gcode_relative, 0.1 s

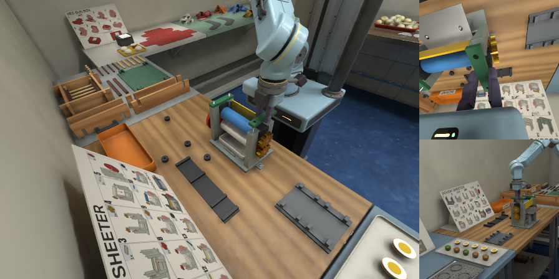R 455 209 210, 0 -1 -100, 0 100 -1, 19. Base. Camera 815 449 539, -41 -58 -70, -78 62 -6

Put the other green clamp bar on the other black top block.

G91 G1 X0.1 Y0.0 Z-2.0 A0.0 B0.0 C0.0 S0.0
